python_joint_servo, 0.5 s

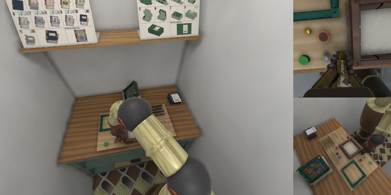R joints -49 35 27 87 0 30 33, 422 451 62, -1 0 -100, 26 -96 0, 5. Torso joints 338. Base. Camera 57 209 988, 67 8 -74, 12 -99 0
arm.servo_j([-0.854, 0.613, 0.476, 1.520, 0.006, 0.531, 0.581])
arm.gripper.move(0.005)
torso.move(0.338)
base.move(0.000, 0.000, 0.000)

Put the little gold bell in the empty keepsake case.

arm.servo_j([-0.743, 0.578, 0.438, 1.504, 0.006, 0.624, 0.470])
arm.gripper.move(0.000)
